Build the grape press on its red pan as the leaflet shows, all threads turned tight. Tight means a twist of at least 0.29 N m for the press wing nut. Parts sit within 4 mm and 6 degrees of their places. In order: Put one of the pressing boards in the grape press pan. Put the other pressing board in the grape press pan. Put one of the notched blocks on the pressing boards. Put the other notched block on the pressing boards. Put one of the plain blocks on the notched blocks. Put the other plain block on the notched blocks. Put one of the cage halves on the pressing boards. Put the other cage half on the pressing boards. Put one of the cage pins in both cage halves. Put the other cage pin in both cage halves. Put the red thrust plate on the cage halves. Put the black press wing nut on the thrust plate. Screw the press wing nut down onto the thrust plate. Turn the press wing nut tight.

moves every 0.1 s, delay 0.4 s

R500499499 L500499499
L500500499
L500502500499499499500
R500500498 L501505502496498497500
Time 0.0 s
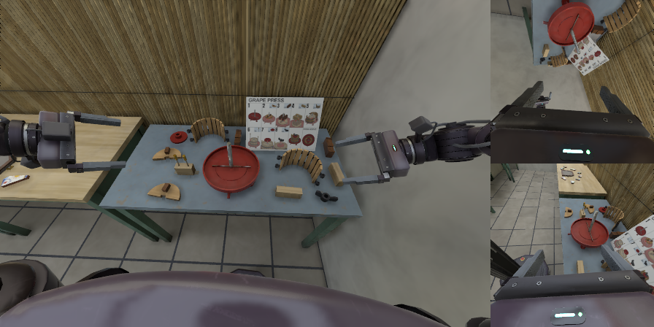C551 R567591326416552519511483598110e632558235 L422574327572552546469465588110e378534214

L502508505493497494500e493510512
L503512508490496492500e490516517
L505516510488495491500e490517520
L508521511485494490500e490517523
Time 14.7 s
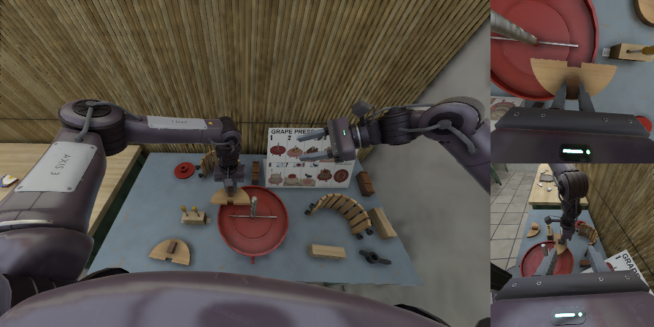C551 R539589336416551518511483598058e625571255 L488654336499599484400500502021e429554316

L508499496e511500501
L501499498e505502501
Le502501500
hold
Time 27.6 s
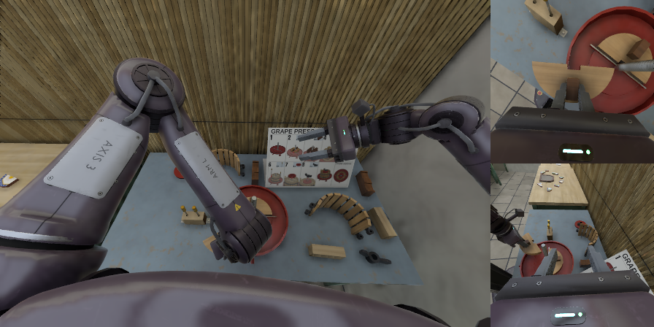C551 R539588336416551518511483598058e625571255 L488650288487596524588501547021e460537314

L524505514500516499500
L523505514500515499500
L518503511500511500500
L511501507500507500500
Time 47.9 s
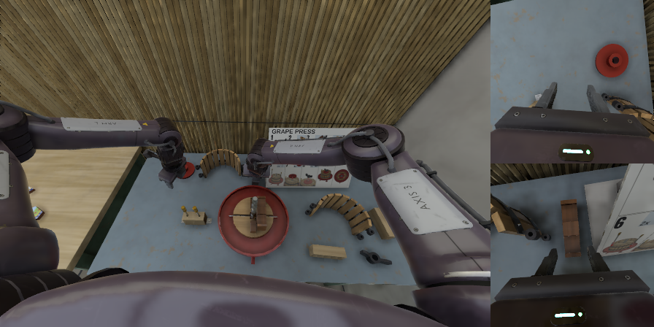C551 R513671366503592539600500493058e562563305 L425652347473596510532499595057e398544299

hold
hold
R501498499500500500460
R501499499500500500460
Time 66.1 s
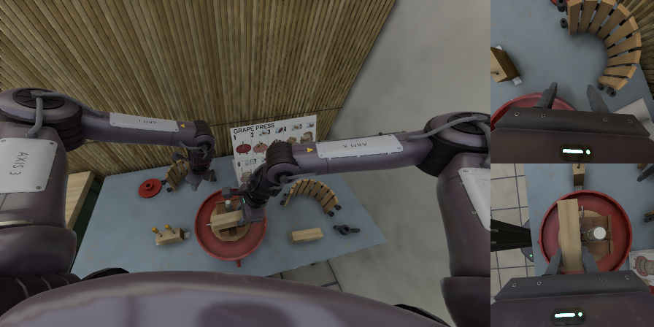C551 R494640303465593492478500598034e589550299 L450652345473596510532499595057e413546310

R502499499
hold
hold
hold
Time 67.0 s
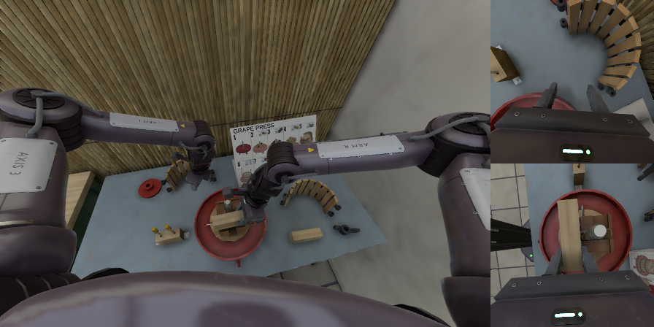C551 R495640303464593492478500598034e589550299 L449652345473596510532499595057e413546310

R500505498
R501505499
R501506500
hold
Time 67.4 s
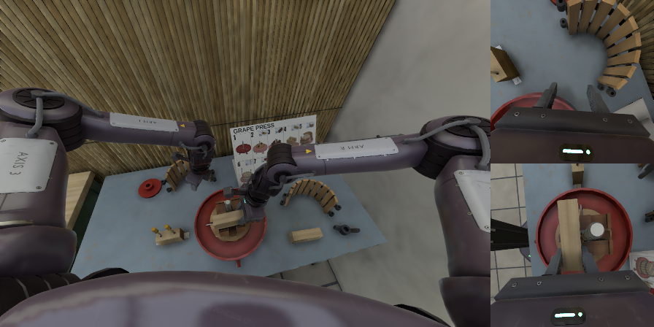C551 R494643305464593491477500597034e588552299 L449652345473596510532499595057e413546310

R501506499
hold
hold
R500501499500500500517
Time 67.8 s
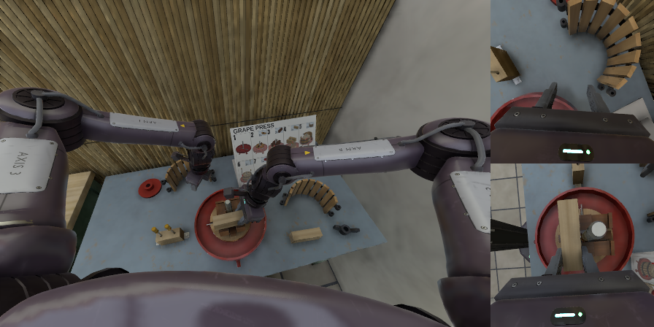C551 R494645305463592491477501597034e588553300 L449652345473596510532499595057e413546310

hold
hold
hold
hold
hold
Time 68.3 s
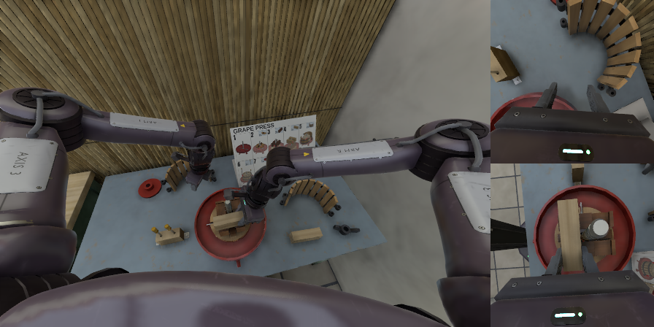C551 R494646305464593492477500597034e588553300 L449652345473596510532499595057e413546310

R501497499
R501491498
R500485499
R500479499
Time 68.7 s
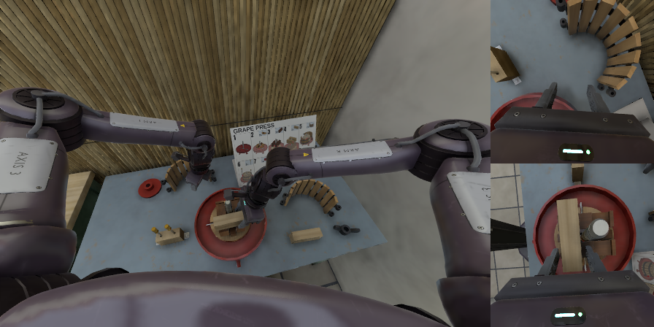C551 R494646304464593491477500597051e588553299 L449652345473596510532499595057e413546310

R501476499e503485498
R501478499e503487498
R501484498e502490499
R500492498
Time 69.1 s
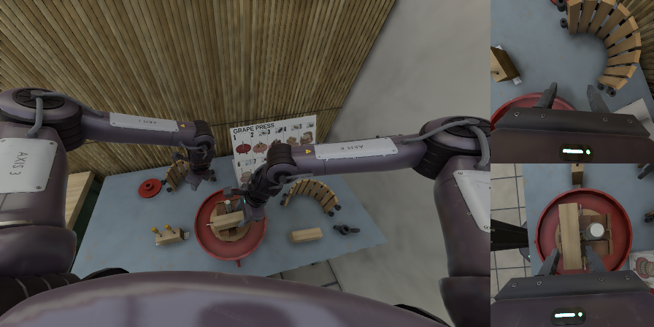C551 R494642305464593492477500597051e588551299 L449652345473596510532499595057e413546310

hold
hold
hold
R506493503501500500491
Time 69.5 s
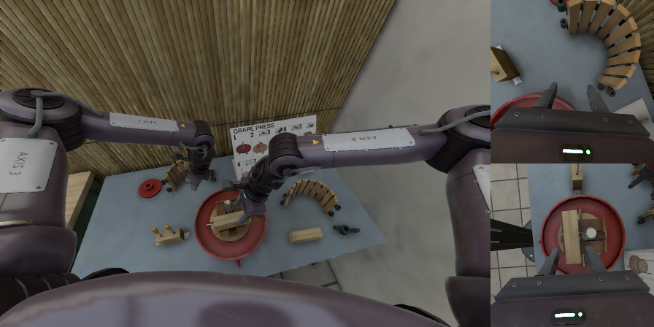C551 R494634304464593492477500597051e590546298 L449652345473596510532499595057e413546310

R514486506
R522480510500500501500
R527476513
R532473517
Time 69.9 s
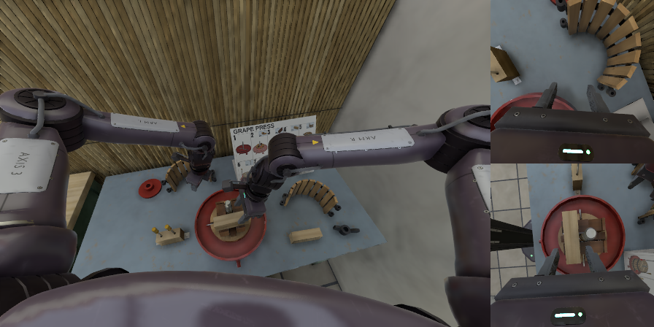C551 R495634304464593491477500597051e589546298 L449652345473596510532499595057e413546310

R534471518
R534470519
R534470520 L502499498
R534470520 L509497497500499499500
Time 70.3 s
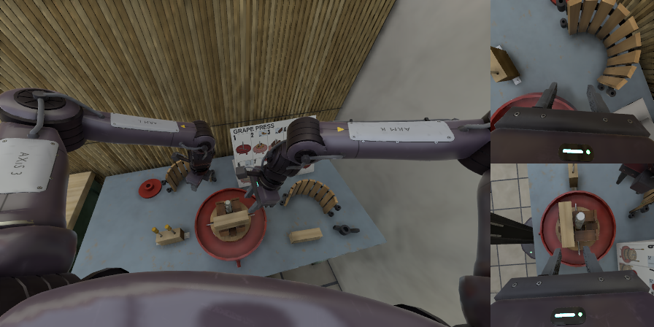C551 R506623311463593492477499597042e600540291 L449652345473596510532499595057e413546310

R533470521 L519495495499498498500
R532469521 L531492493499498497500
R531469520 L540491491499497495500
R528472518 L546491488498496494500e526494508
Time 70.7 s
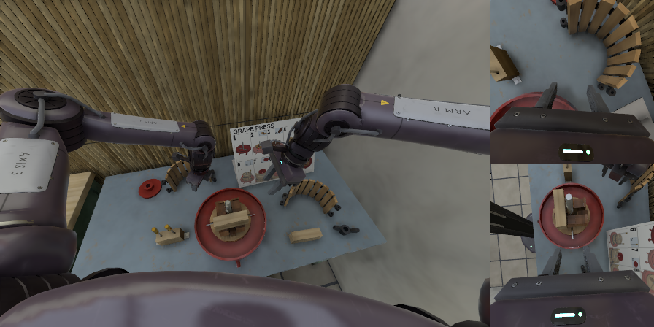C551 R520612320463593492477499597042e607535285 L450652345473596510532499595057e413546310

R525476515e495482495 L549492485498495494500e531493509
R519482511e494479495 L550493484498495494500e531493507
R512487507e494485498 L551495482498495492500e529494506
R505494502 L549498480499494492500e523500504
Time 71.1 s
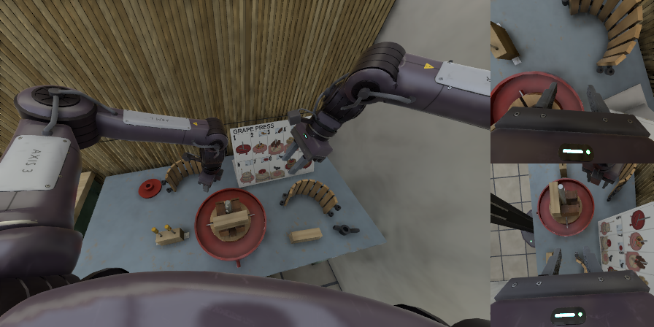C551 R535597330463592492477499597042e610528278 L468648341480598506527499596057e422544313

L548499478499494491500
R499500499 L547501476498494491500
L546502474498494491500
L545504472499493490500
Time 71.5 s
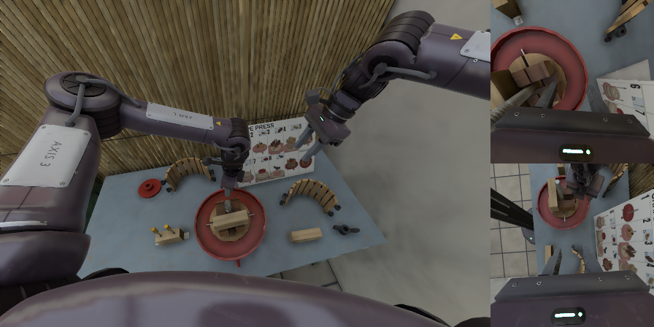C551 R541591334463593492477499597042e609522276 L490646334490599503519499598057e434542316

L544505470499493489500
Re499500503 L542506469500492489500e510523501
L541506468500492488500
L540507466500492488500
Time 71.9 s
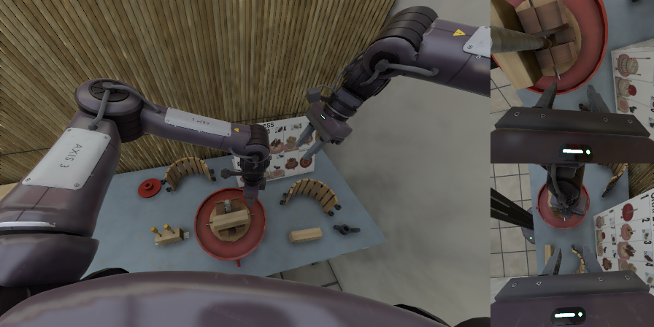C551 R541590334463593492477500597042e609522276 L508646324502600500510500599057e440545317

L539507466500492488500
L536505469501493489500
L531504473501493490500
L523503479501495492500
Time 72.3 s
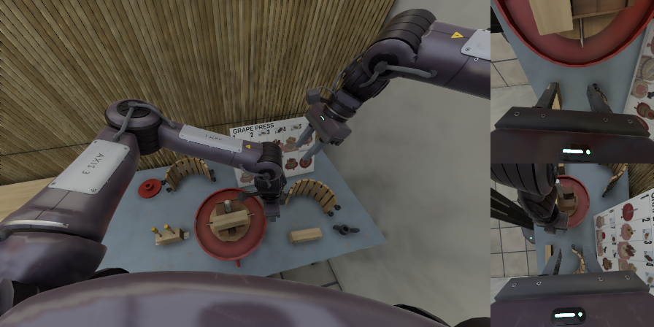C551 R541591334463593492477500597042e609523276 L530650309521598501497500600057e447557317

L514501485501497494500
L506500493500498497500
R498499499
hold
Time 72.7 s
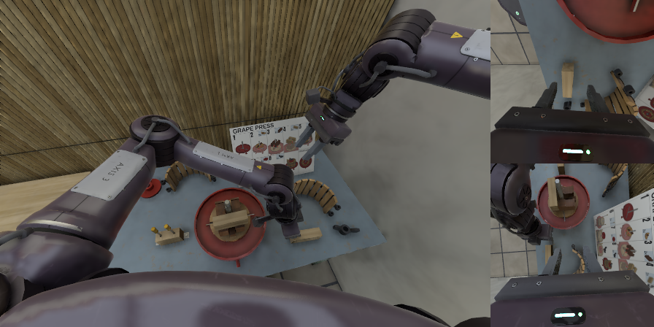C551 R541591334463593492477499597042e608523276 L544653297534594505487500599057e452564316

L499499499
hold
hold
hold
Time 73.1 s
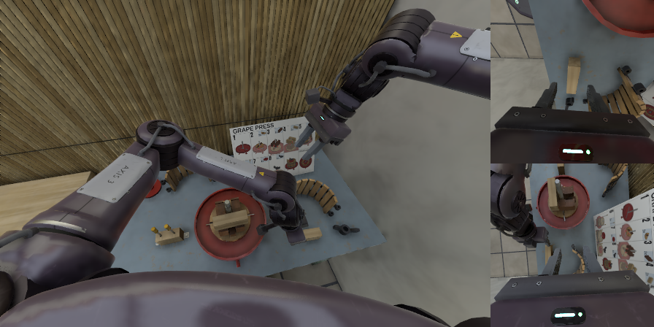C551 R541591334463593492477500597042e609523276 L546653296536593505485500599057e453566316

R497499499
hold
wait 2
L501507500
R499499498 L504516501
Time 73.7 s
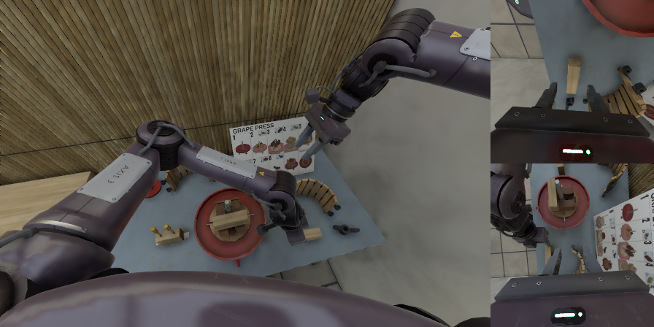C551 R540591334463593492477500597042e608522276 L546653296536593505485500599057e453566316

L507524501
L508529502
L508531502501500499500
L508529501
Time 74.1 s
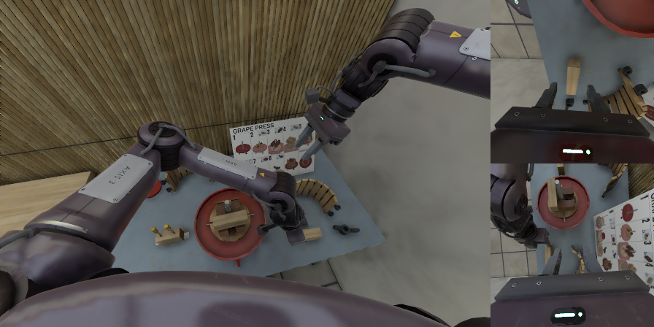C551 R541591334463593492477500597042e608522276 L546655296536593505485500599057e454566316

L507524501
L506519501
L505515500
L504511499
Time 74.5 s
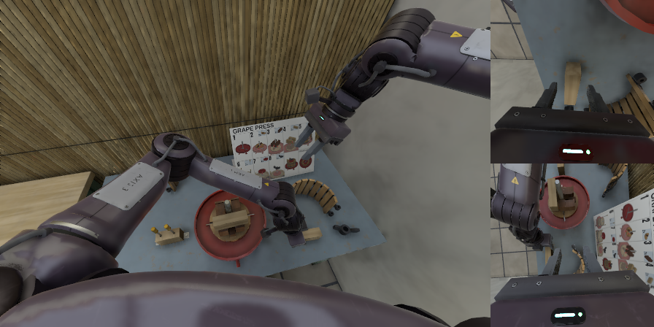C551 R541591334463593492477500597042e608522276 L550668297537593506485500599057e458573313

L502506500
hold
hold
L498499499500500500460
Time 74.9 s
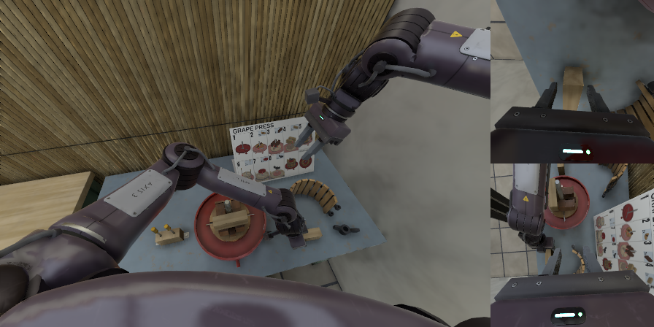C551 R540591334463593492477500597042e608522276 L553676298537593506485500599057e462578311

L499499499500500500460
L499499499500500500460
hold
L499499499500500500460
L499499499500500500490
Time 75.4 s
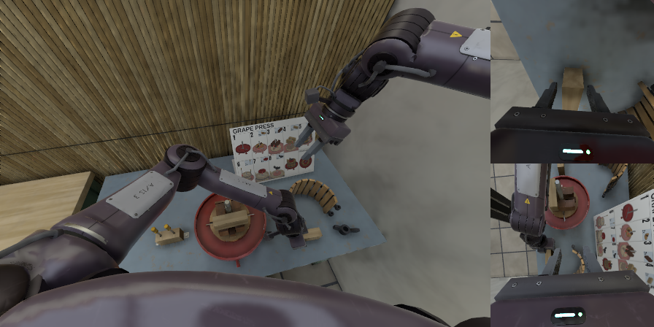C551 R540591334463593492477500597042e608522276 L554678298537593506485500599057e462579310

L499499499500500500490
L499499499500500500490
hold
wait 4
L498491500
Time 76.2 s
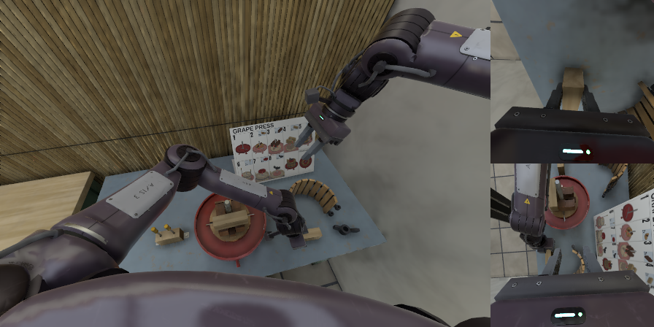C551 R540591334463593492477500597042e608522276 L554677298537593506485500599033e462579310

L496482501
L490474505
L482468510500499500500
L474466515
L468467519500499500500
L464470521
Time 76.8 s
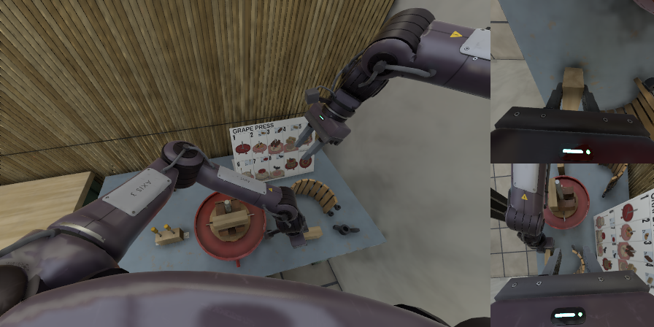C551 R540591334463593492477500597042e608522276 L552673298537593506485500599033e461577311

L463473521500499500500
L463475522
L461477522500499500500
L459479522e458481494
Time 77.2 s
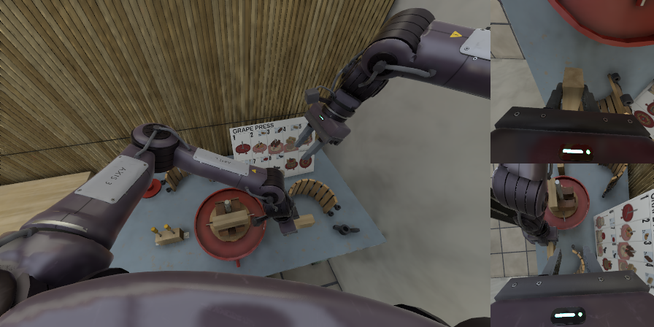C551 R540591334463593492477500597042e608522276 L541658306536593506483500599033e449568316

L458480521500499500500e458481491
L456482520500498500500e458483488
L455484519
L454486516
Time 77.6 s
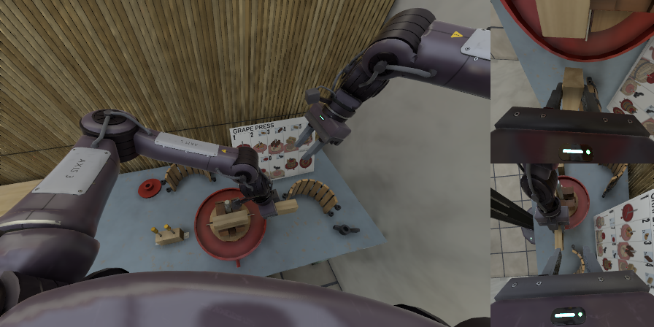C551 R541591334463593492477500597042e609523276 L524648316536593507482500598033e431559316

L453488513500499500500
L451493506
L452496498500499500500
L458500488
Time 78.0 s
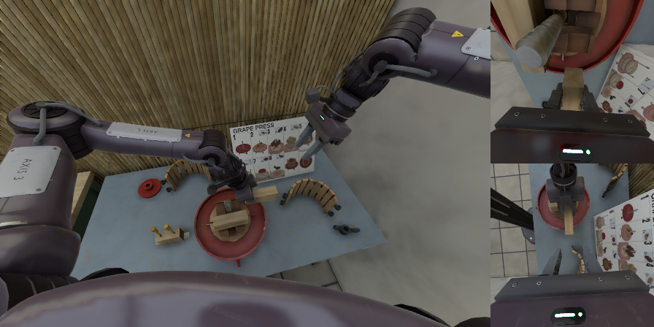C551 R541591334463593492477500597042e609522276 L505640325536593507480500598033e412551310

L467504481500499500500
L479505481
L489504485
L495502491
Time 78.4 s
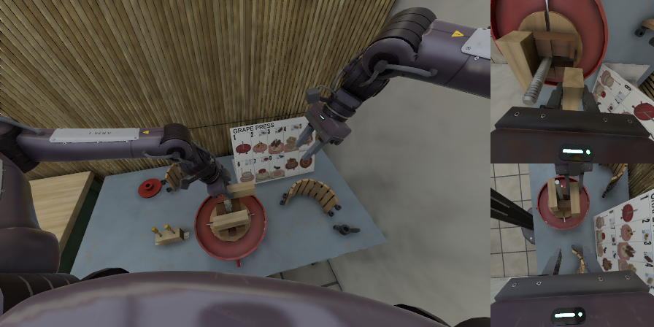C551 R541591334463593492477500597042e609522276 L484637326536593508479500598033e394549298

hold
hold
hold
hold
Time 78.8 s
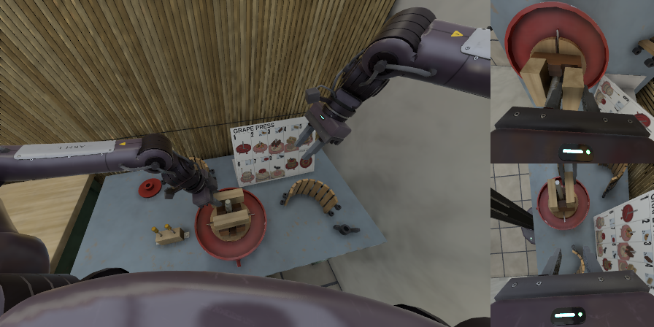C551 R541591334463593492477500597042e609522276 L476640320536593508478500598033e385551288

hold
L501499499
hold
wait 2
L502502496
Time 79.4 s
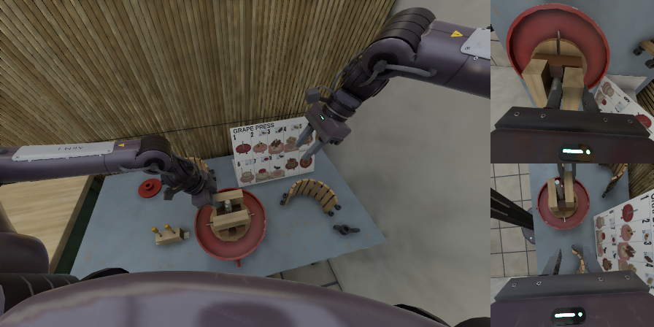C551 R541591334463593492477500597042e609522276 L476640319536593508478500598033e385551287

L503506494500499500500
L502507495e504500503
L501506498
L500505500
L500506499
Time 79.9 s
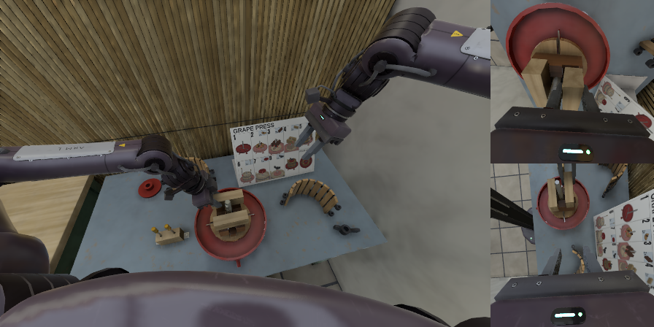C551 R541591334463593492477500597042e609522276 L476640319536593508478500598033e385551288

L500505499
L500504499
L500502499
hold
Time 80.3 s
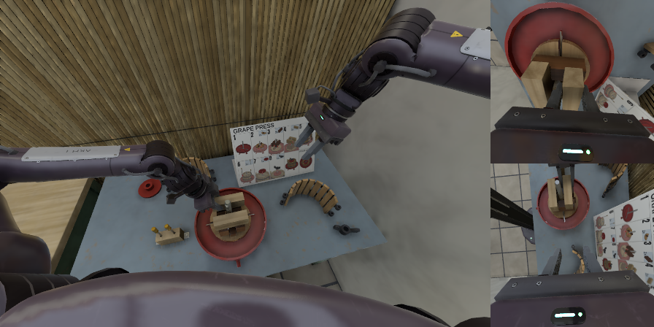C551 R541591334463593492477500597042e609522276 L477644318536593508477500597033e386552289

hold
L500500499501500500517
hold
hold
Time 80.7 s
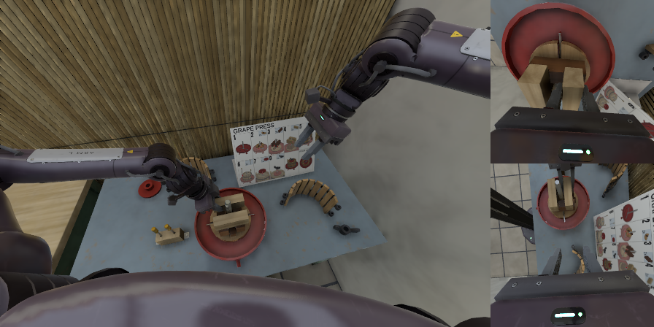C551 R541591334463593492477500597042e609522276 L477646318536593508478500597033e386553289

hold
hold
hold
hold
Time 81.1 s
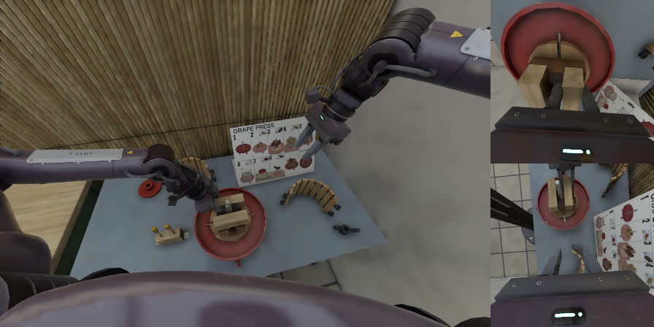C551 R541591334463593492477500597042e609522276 L477646318536593509477499597036e386553289

hold
L500490499
L499481500
L495475504
L488474511499499500491
L478480522499499501500
